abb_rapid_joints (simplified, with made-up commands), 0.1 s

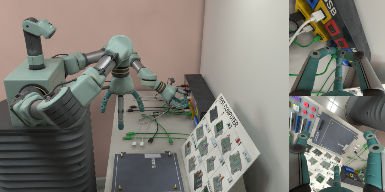R joints 123 53 -88 111 -113 138 101, 389 -271 304, 0 0 -100, 0 100 0, 142, tips 0 -82 147, 71 41 147, -71 41 147. L joints 99 38 -115 101 -164 63 72, 695 202 112, 81 -2 -58, 58 -4 81, 4, tips 0 5 141, 13 -3 144, -11 1 142. Torso joints 305. Base. Camera 446 -1233 805, 2 91 -41, 100 -2 0
T_ROB_R: MoveAbsJ [123.0,53.2,-88.4,111.3,-113.0,138.1,100.7], v10, fine, tool0;
T_ROB_R: g_MoveTo 142.1;
T_ROB_R: Set_thumb [0.0,-81.8,146.7];
T_ROB_R: Set_index [70.7,40.8,146.7];
T_ROB_R: Set_middle [-70.7,40.8,146.7];
T_ROB_L: MoveAbsJ [99.1,38.0,-114.6,100.7,-163.7,63.1,71.7], v10, fine, tool0;
T_ROB_L: g_MoveTo 3.9;
T_ROB_L: Set_thumb [0.0,5.5,140.8];
T_ROB_L: Set_index [12.7,-3.2,144.1];
T_ROB_L: Set_middle [-11.2,1.4,142.2];
Set_torso [304.5];
Set_base [0.0,0.0,0.0];

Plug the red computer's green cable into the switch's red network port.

T_ROB_R: MoveAbsJ [123.1,53.2,-88.4,111.4,-113.0,138.1,100.7], v10, fine, tool0;
T_ROB_L: MoveAbsJ [101.4,36.5,-119.2,99.7,-164.3,60.8,76.7], v200, fine, tool0;
T_ROB_L: g_MoveTo 7.4;
T_ROB_L: Set_thumb [0.0,-3.4,134.7];
T_ROB_L: Set_index [-14.3,8.0,125.0];
T_ROB_L: Set_middle [14.8,5.5,126.2];
Set_base [0.1,0.0,0.0];
